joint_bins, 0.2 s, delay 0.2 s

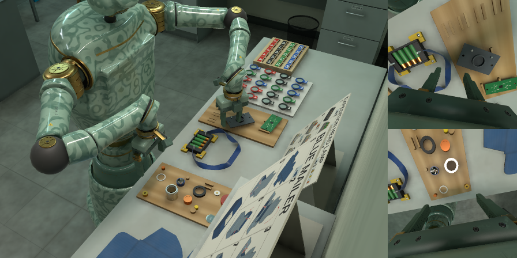R joints 103 58 -99 137 120 -102 110, 349 -214 130, -1 0 -100, 1 -100 0, 110. L joints 97 35 -102 105 113 -93 62, 466 140 70, 0 0 -100, 59 81 -1, 54. Torso joints 298. Base. Camera 898 -881 1049, -37 63 -68, 87 49 -2

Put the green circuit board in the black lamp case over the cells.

128 128 128 128 128 128 128 255 119 131 142 96 129 121 37 135 128 128 128 128
